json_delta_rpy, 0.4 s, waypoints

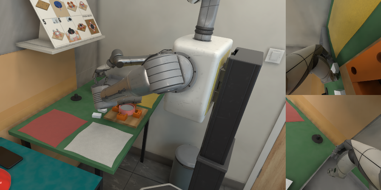R 745 -248 88, 0 1 -100, 91 41 0, 40, tips 14 23 134, 26 79 135, 6 79 135, -11 43 72. L 594 -222 17, 59 32 -74, -47 88 0, 23, tips 14 -23 134, 16 -79 135, 7 -47 81, -11 -43 71. Base. Camera -118 771 696, 40 -79 -46, -86 -50 10

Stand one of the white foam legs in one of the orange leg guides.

{"right": {"position": {"x": 0.0, "y": -0.1, "z": -0.1}, "thumb": {"thumb_x": 0.2, "thumb_y": 0.6, "thumb_z": 0.0}, "index": {"index_x": 0.0, "index_y": 0.3, "index_z": 0.0}, "middle": {"middle_x": 0.0, "middle_y": 0.1, "middle_z": 0.0}, "ring": {"ring_x": 0.0, "ring_y": 0.0, "ring_z": 0.1}}, "left": {"position": {"x": -0.2, "y": -0.7, "z": -1.8}, "rotation": {"roll": 0.0, "pitch": 0.0, "yaw": 0.1}, "grip": 0.20, "thumb": {"thumb_x": 1.0, "thumb_y": -4.0, "thumb_z": 0.0}, "index": {"index_x": 0.0, "index_y": 2.0, "index_z": 0.0}, "middle": {"middle_x": -0.1, "middle_y": -0.4, "middle_z": -0.1}, "ring": {"ring_x": 0.0, "ring_y": -0.1, "ring_z": -0.1}}, "base": {"forward": 0.1, "left": -0.1, "turn_left": 0.0}}
